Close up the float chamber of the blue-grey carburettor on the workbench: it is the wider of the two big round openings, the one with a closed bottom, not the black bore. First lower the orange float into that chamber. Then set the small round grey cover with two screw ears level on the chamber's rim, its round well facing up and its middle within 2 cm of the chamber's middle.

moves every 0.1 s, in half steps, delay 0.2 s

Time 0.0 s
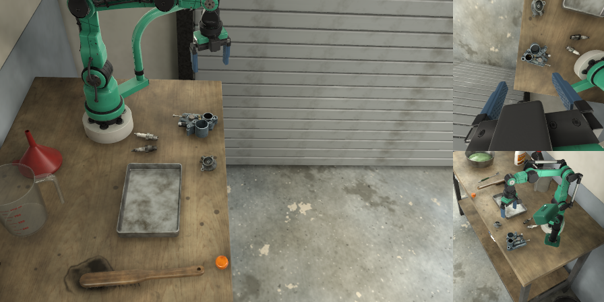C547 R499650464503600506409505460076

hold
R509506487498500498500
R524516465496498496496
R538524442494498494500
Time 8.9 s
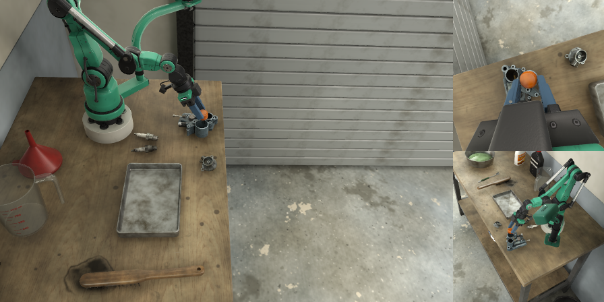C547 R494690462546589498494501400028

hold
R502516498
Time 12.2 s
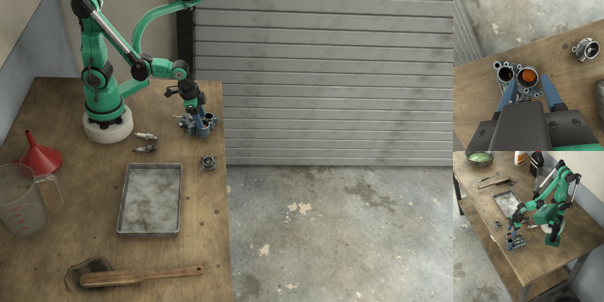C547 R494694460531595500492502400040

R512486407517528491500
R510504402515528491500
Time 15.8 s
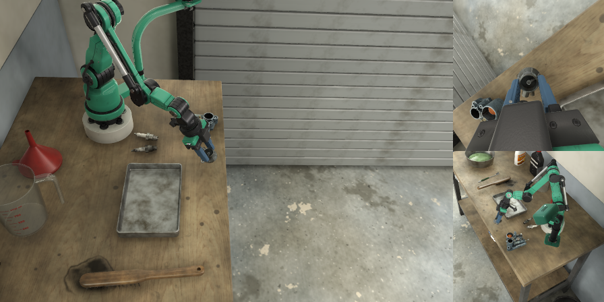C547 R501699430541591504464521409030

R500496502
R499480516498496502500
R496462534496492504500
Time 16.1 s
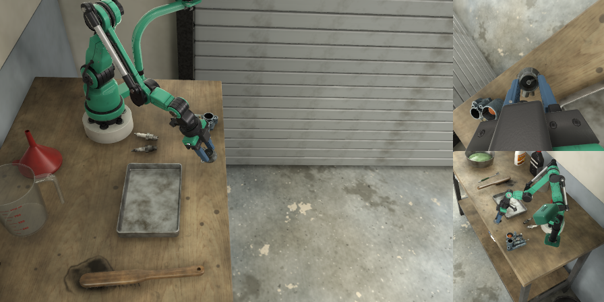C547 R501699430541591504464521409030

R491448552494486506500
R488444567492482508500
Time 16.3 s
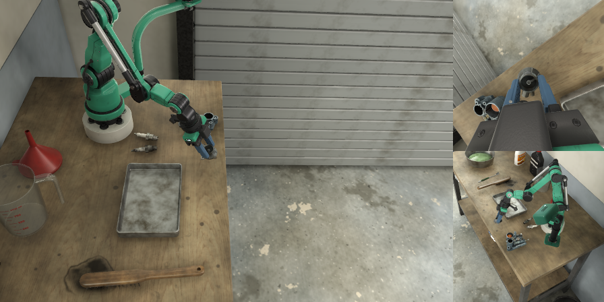C547 R500695434539592504466519408030

R483462583487476509500
R483488589485474511500
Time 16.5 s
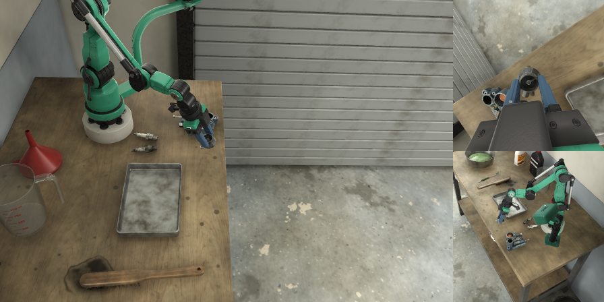C547 R499689441537593504472515405030

R485508579487476509500
R488516567488478507500
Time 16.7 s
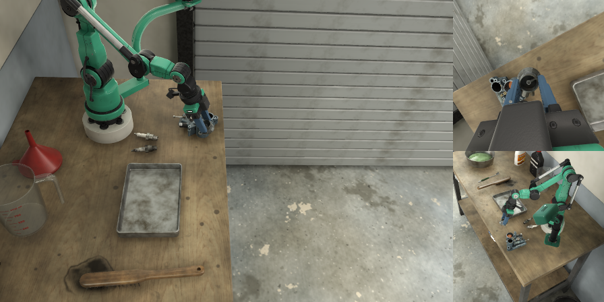C547 R497687451532595501481508402030

R491518550490484505500
R494516532494490504500
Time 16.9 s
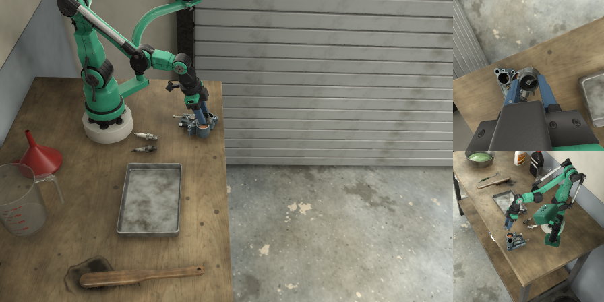C547 R496689458530595499489503401030

R497508516498494502500
hold
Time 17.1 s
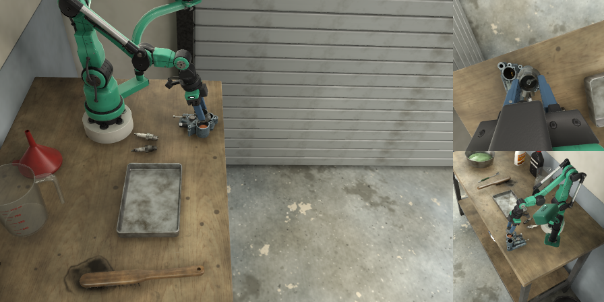C547 R495690462528596498493500400030

R500500500
hold
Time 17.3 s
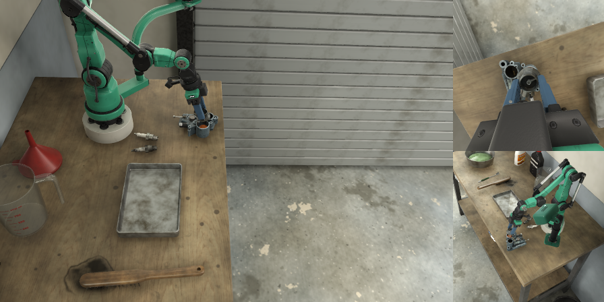C547 R495691463528596498494500400030

hold
R500508500500500506500
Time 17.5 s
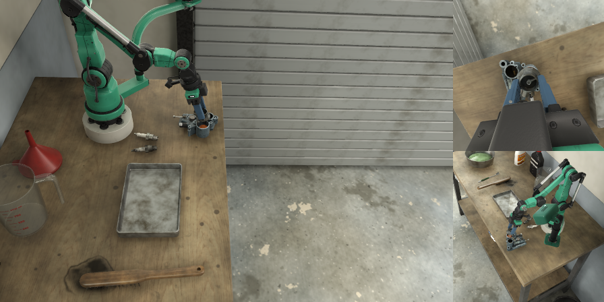C547 R495691462528596498494500400030

R500516498499500512500
R502516498499500512500
R502514498499500510500
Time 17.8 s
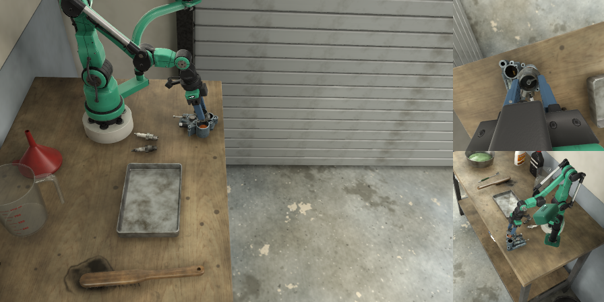C547 R495692462525597498494499400030

R500516500
R500518500
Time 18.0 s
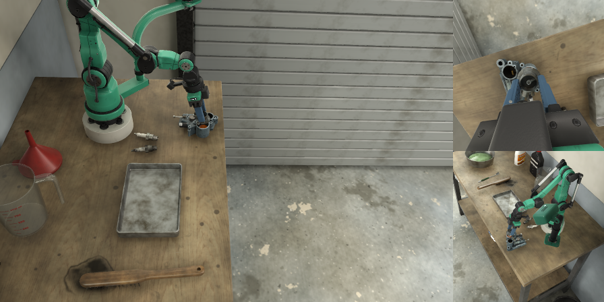C547 R495694462520598498494499400030

R498516500
R498512500
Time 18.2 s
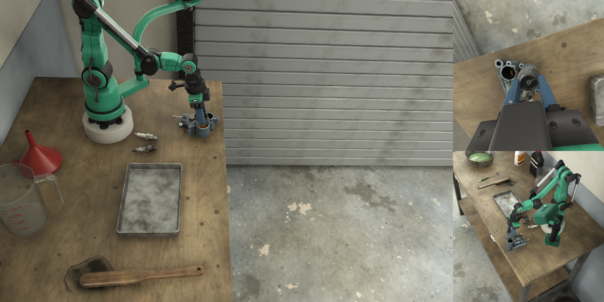C547 R495696462520598498494499400030

R500506502
R502502504
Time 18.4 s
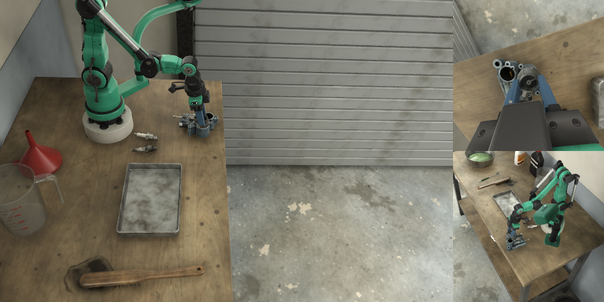C547 R495697462520598498494499400030

R502502502500500496500
R502502498500500492500
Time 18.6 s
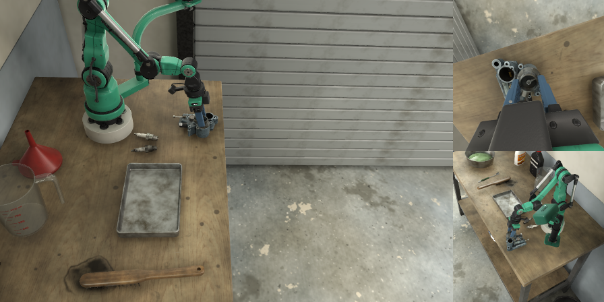C547 R495698462520598498494499400030

R500502498501500490500
R498502500499500488500
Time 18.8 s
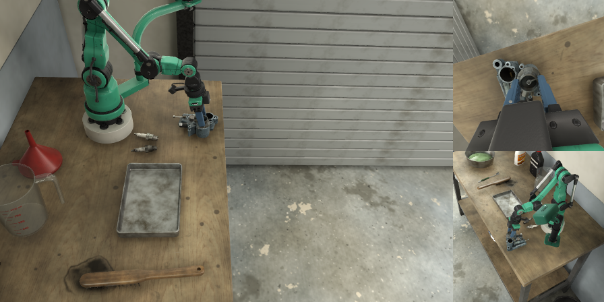C547 R495698463522598498494499400030

hold
R500502500
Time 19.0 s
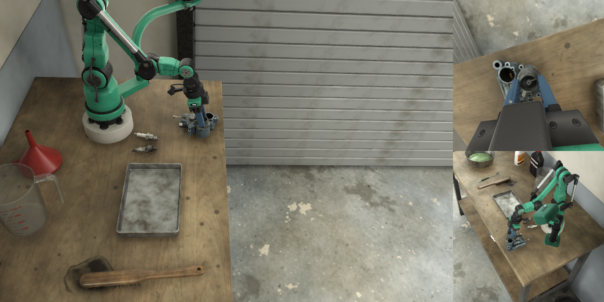C547 R495698462525597498494499400030

hold
hold
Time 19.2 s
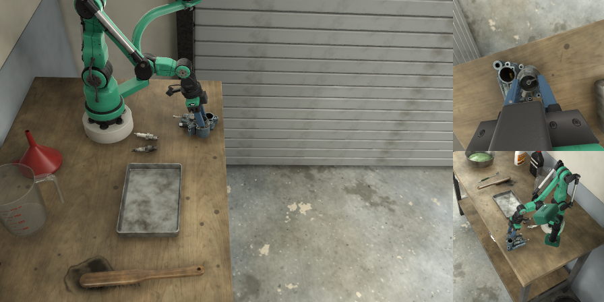C547 R495698462528596497494499400030

R500502500500502500514
hold
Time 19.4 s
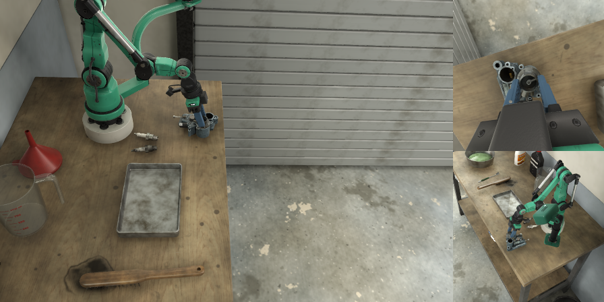C547 R495698462527596497494499400029

hold
hold
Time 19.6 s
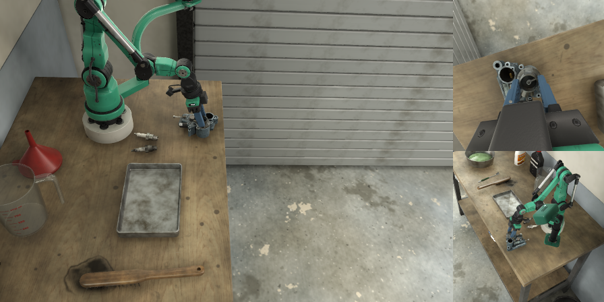C547 R495698462527596497493499400029

hold
hold
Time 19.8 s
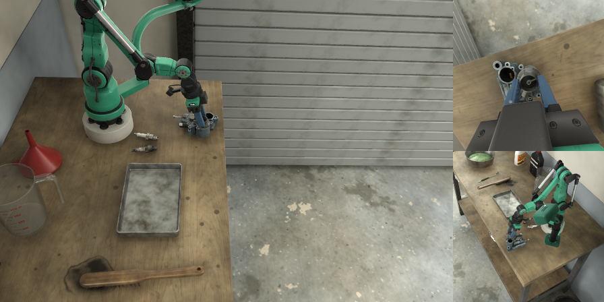C547 R495698462527596497493499400043

R500488500500500500507
R500466500
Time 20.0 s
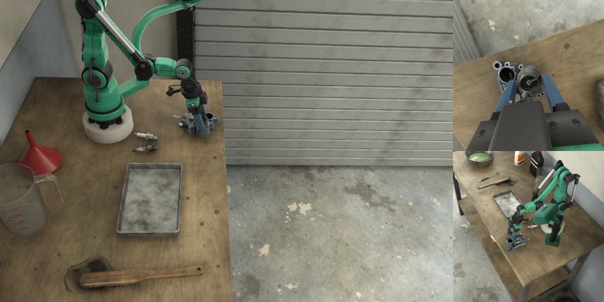C547 R495698462527596497493499400044

R500446500500500502516
R502432500502500506500
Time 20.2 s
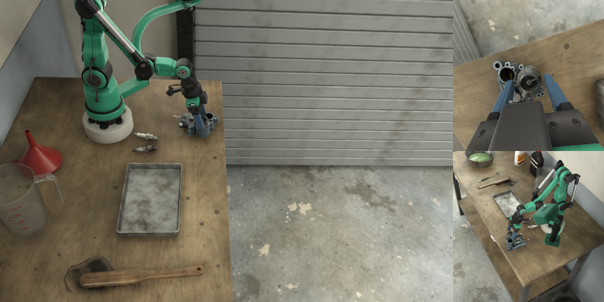C547 R495696462527596497493499400051

R502434500502500508509
R500446498500500508500
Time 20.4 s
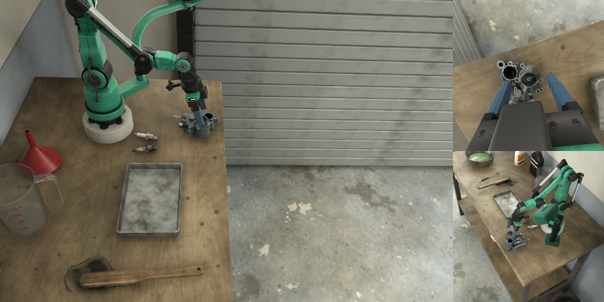C547 R495690462526596497493499400067

R500466500500500506500
R500486500
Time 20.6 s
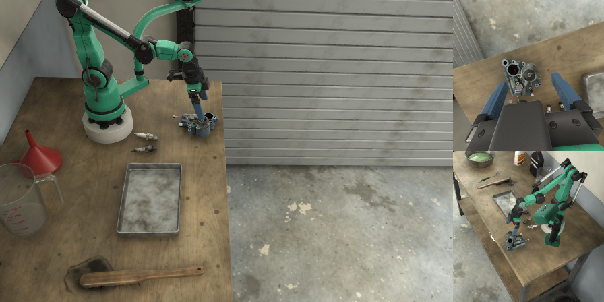C547 R495683462523597498493499400075

hold
hold
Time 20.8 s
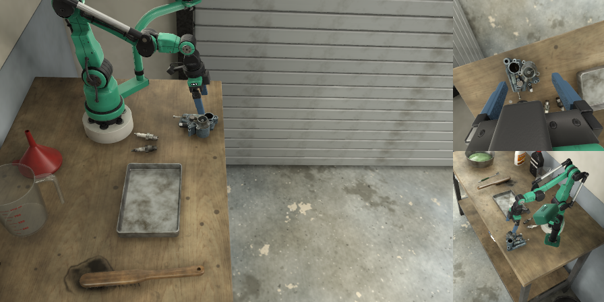C547 R495680462521598498493499400075

hold
hold
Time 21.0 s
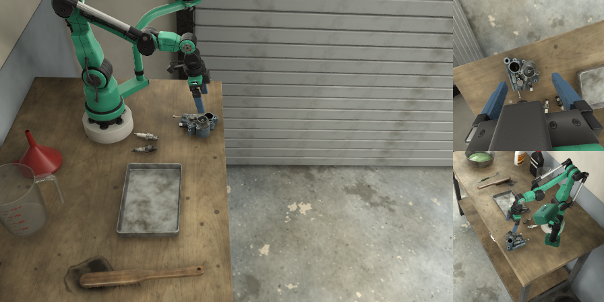C547 R495680462521598498493499400075

hold
hold
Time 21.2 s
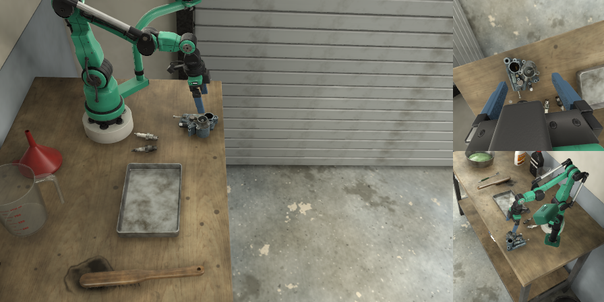C547 R495680462521598498493499400075

hold
hold
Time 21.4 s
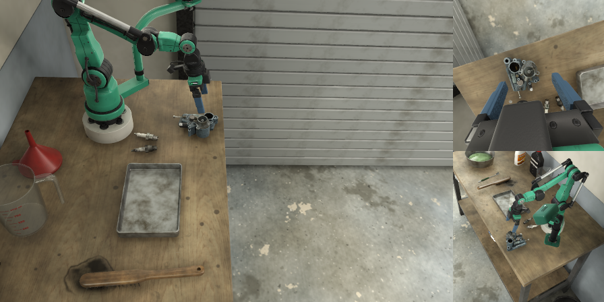C547 R495680462521598498493499400075

hold
hold
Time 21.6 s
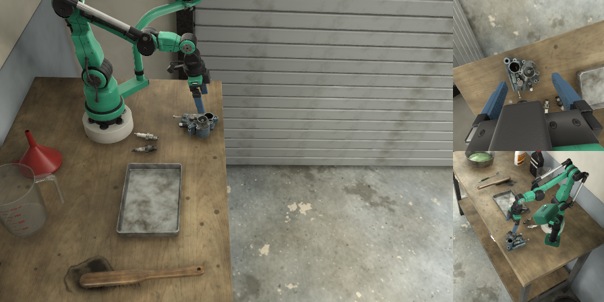C547 R495680462521598498493499400075

done
